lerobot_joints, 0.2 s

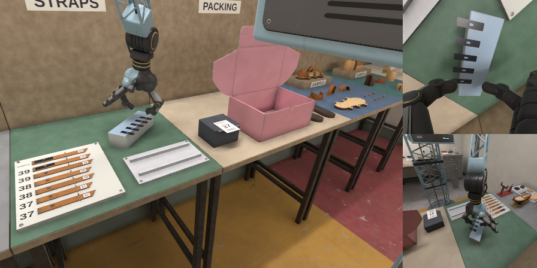R joints -27 78 -36 87 -99 -32 88, 816 23 96, 19 1 -98, 78 61 16, 47, tips 0 -36 158, 30 122 159, 0 34 160, -30 124 157. Torso joints 785. Base. Camera 13 442 496, 64 -60 -49, -66 -75 5
{"j1.pos": -26.6, "j2.pos": 77.9, "j3.pos": -36.2, "j4.pos": 87.0, "j5.pos": -98.8, "j6.pos": -32.1, "j7.pos": 87.6, "grip.pos": 31, "thumb_x.pos": 0.0, "thumb_y.pos": -36.5, "thumb_z.pos": 157.9, "index_x.pos": 30.3, "index_y.pos": 122.4, "index_z.pos": 159.1, "middle_x.pos": 0.0, "middle_y.pos": 33.9, "middle_z.pos": 159.8, "ring_x.pos": -30.3, "ring_y.pos": 124.3, "ring_z.pos": 156.6, "t1.pos": 784.5, "forward.pos": 0.0, "left.pos": 0.0, "turn_left.pos": 0.0}

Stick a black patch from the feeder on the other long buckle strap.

{"j1.pos": -26.2, "j2.pos": 82.0, "j3.pos": -40.5, "j4.pos": 81.1, "j5.pos": -106.1, "j6.pos": -39.9, "j7.pos": 101.0, "grip.pos": 31, "thumb_x.pos": 0.0, "thumb_y.pos": -36.0, "thumb_z.pos": 157.8, "index_x.pos": 30.3, "index_y.pos": 125.1, "index_z.pos": 156.5, "middle_x.pos": 0.0, "middle_y.pos": 33.7, "middle_z.pos": 159.7, "ring_x.pos": -30.3, "ring_y.pos": 124.4, "ring_z.pos": 156.6, "t1.pos": 784.0, "forward.pos": 0.0, "left.pos": 0.0, "turn_left.pos": 0.0}
